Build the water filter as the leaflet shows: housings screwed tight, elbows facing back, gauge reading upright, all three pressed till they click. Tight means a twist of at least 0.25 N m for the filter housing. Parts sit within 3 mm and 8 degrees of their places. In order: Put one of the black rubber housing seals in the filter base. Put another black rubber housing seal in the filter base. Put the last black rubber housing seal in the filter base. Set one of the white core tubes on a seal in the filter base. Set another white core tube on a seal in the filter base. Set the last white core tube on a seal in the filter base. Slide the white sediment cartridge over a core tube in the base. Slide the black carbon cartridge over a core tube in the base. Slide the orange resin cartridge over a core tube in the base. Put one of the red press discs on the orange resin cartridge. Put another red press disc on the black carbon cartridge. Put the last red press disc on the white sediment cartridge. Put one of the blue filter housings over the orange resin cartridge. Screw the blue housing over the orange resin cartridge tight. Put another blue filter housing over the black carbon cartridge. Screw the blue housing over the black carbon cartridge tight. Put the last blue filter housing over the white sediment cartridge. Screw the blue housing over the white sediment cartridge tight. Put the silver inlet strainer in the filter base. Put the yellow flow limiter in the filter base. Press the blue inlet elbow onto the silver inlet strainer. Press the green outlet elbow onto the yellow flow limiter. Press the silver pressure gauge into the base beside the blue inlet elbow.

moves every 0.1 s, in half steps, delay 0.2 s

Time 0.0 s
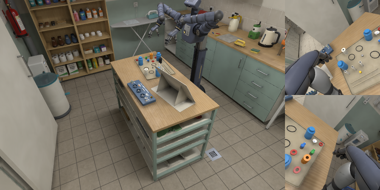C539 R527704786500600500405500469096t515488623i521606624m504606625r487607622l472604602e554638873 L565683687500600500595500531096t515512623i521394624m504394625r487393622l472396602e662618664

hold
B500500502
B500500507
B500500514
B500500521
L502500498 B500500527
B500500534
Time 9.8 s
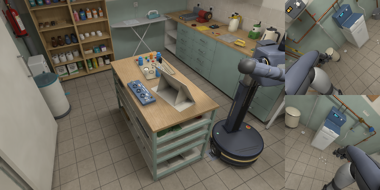C539 R724704434500600500513500401096t515488623i521606624m504606625r487607622l472604602e641639477 L828683453500600500487500599096t515512623i521394624m504394625r487393622l472396602e868618537

B572494420
B572494418
B572494420
B570495422
B568495423
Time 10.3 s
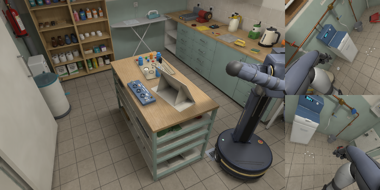C539 R687704409500600500483500401096t515488623i521606624m504606625r487607622l472604602e621639474 L793683395500600500517500599096t515512623i521394624m504394625r487393622l472396602e856618463

B565495427
B562495430
B558496436
B553496443
R502498502 B547497449
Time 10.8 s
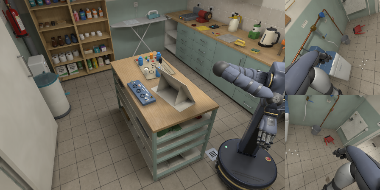C539 R648704396500600500456500410096t515488623i521606624m504606625r487607622l472604602e604639478 L745683353500600500544500590096t515512623i521394624m504394625r487393622l472396602e826618402

L504498504 B540497455
B534498463
L504498506 B527498471
B520499480
R504498502 B512499489
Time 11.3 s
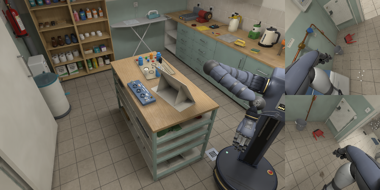C539 R622704394500600500440500420096t515488623i521606624m504606625r487607622l472604602e594639482 L710683334500600500560500580096t515512623i521394624m504394625r487393622l472396602e800618370

R506498500 L506498502 B505499496
hold
hold
hold
L498500500
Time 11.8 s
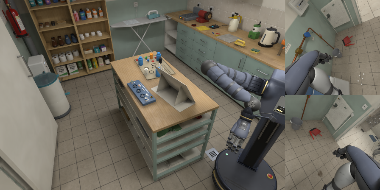C539 R618704393500600500438500421096t515488623i521606624m504606625r487607622l472604602e592638481 L704683331500600500562500579096t515512623i521394624m504394625r487393622l472396602e797618367

hold
hold
hold
hold
hold
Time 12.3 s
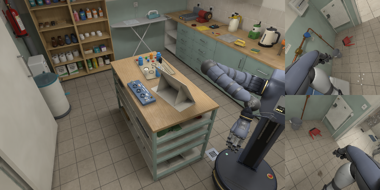C539 R618704393500600500438500422096t515488623i521606624m504606625r487607622l472604602e592638481 L704683332500600500562500578096t515512623i521394624m504394625r487393622l472396602e797618366

B500500500
B502500499
B506500497
B510500495
B514500494
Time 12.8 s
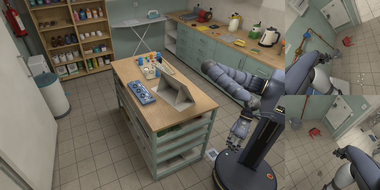C539 R617704394500600500437500422096t515488623i521606624m504606625r487607622l472604602e592638482 L703683332500600500562500578096t515512623i521394624m504394625r487393622l472396602e795618365

B518500492
B522500490
B525500488
B529500486
B533500484
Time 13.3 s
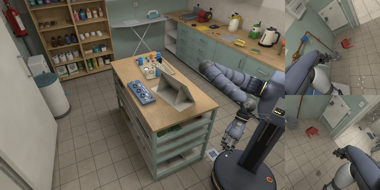C539 R608704392500600500434500425096t515488623i521606624m504606625r487607622l472604602e587638481 L691683325500600500566500575096t515512623i521394624m504394625r487393622l472396602e784618353

B537500481
B541500478
B544500475
B547500472
L498500500 B550499469
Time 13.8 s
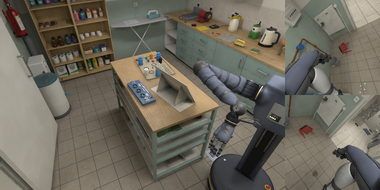C539 R590704386500600500428500431096t515488623i521606624m504606625r487607622l472604602e575638477 L666683314500600500572500569096t515512623i521394624m504394625r487393622l472396602e761618333

R498500502 B553499466
L496500500 B556499465
B559499463
B561498459
B564498457
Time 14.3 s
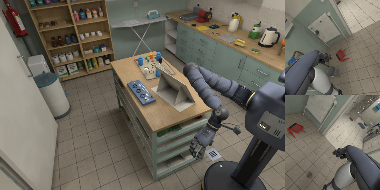C539 R562704382500600500420500440096t515488623i521606624m504606625r487607622l472604602e559638474 L630683301500600500580500560096t515512623i521394624m504394625r487393622l472396602e724618307

B566498457
B568498457
B569497454
B571497453
B572497454
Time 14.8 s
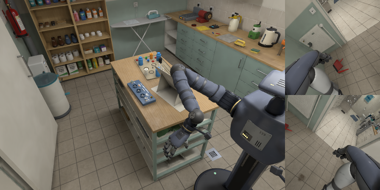C539 R527704383500600500411500454096t515488623i521606624m504606625r487607622l472604602e539638474 L581683291500600500589500546096t515512623i521394624m504394625r487393622l472396602e674618283

B574497454
B575497452
L498500502 B575497451
B576496451
B576496450
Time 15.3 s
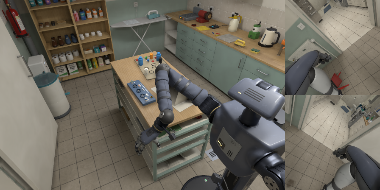C539 R489704390500600500405500470096t515488623i521606624m504606625r487607622l472604602e516638477 L525683290500600500595500530096t515512623i521394624m504394625r487393622l472396602e616618265

B576496452
B576496453
B576496453
B575497453
B574497454
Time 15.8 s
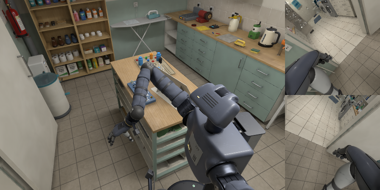C539 R452704405500600500401500489096t515488623i521606624m504606625r487607622l472604602e495638486 L468683300500600500599500511096t515512623i521394624m504394625r487393622l472396602e552618258

B573496453
B572496453
B571497456
B569497458
B567497458
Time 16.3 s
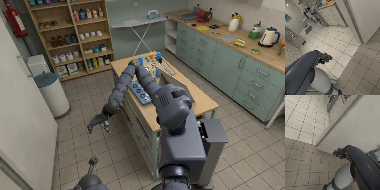C539 R419704425500600500400500507096t515488623i521606624m504606625r487607622l472604602e475638497 L416683319500600500600500493096t515512623i521394624m504394625r487393622l472396602e492618263

B565497459
B563497461
B560497463
B557498465
B555498467
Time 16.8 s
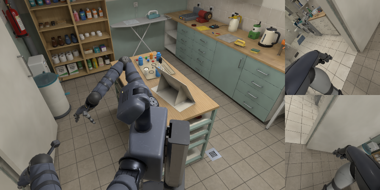C539 R392704448500600500403500523096t515488623i521606624m504606625r487607622l472604602e461638510 L373683344500600500597500477096t515512623i521394624m504394625r487393622l472396602e440618276

L504498498 B552498469
B549498471
B546499473
B543499476
B539499477
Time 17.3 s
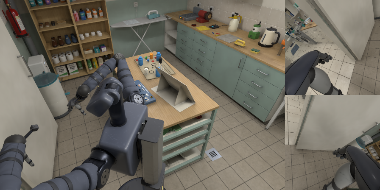C539 R375704469500600500406500535096t515488623i521606624m504606625r487607622l472604602e450638521 L342683369500600500594500465096t515512623i521394624m504394625r487393622l472396602e400618292

B535499479
B531499482
R502498498 L504498498 B528499485
B524500487
L502500498 B520500490
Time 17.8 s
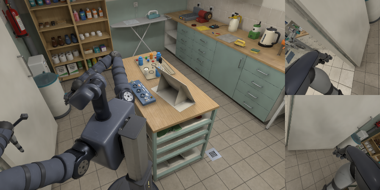C539 R364704485500600500410500543096t515488623i521606624m504606625r487607622l472604602e444638530 L322683388500600500590500457096t515512623i521394624m504394625r487393622l472396602e375618305

B516500491
B512500492
B508500495
B504500496
hold
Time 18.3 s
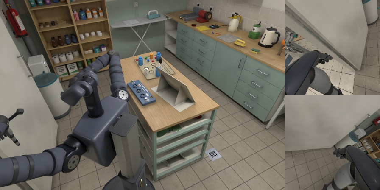C539 R358704492500600500411500546096t515488623i521606624m504606625r487607622l472604602e440638533 L314683396500600500589500454096t515512623i521394624m504394625r487393622l472396602e365618311

R502500498
hold
hold
hold
hold
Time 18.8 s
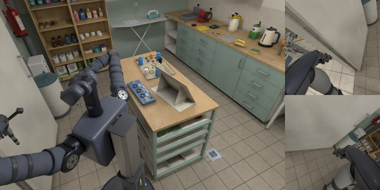C539 R359704493500600500412500547096t515488623i521606624m504606625r487607622l472604602e441638534 L314683397500600500588500453096t515512623i521394624m504394625r487393622l472396602e365618311

hold
hold
B501500497
B505500488
B509500476
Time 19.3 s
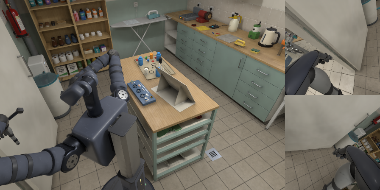C539 R359704493500600500412500547096t515488623i521606624m504606625r487607622l472604602e441638534 L314683397500600500588500453096t515512623i521394624m504394625r487393622l472396602e364618312

R498502504 B514500464
L498502506 B518499454
R500502506 L498500506 B522499445
B524499438
R502500502 B526498432
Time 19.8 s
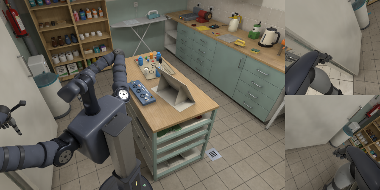C539 R367704509500600500420500560096t515488623i521606624m504606625r487607622l472604602e454639537 L307683421500600500580500440096t515512623i521394624m504394625r487393622l472396602e345618329

L502500502 B528498426
B529498425
B530498424
B529498425
B527498428
